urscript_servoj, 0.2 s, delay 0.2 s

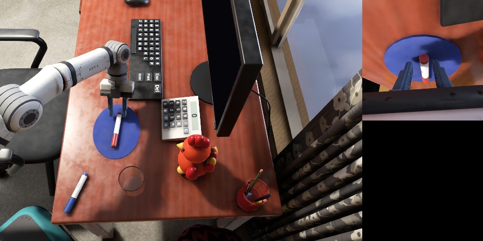R joints -6 73 41 -18 97 -30, 702 0 769, -45 -36 -81, 63 -78 0, 36. Torso joints 415. Camera 422 -492 1752, 38 27 -89, 67 -74 6
servoj([-0.1089, 1.2702, 0.7209, -0.3198, 1.6847, -0.5247])
rq_move(171)
set_torso([0.415])

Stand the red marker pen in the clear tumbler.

servoj([-0.1063, 1.2869, 0.7401, -0.4247, 1.8234, -0.5304])
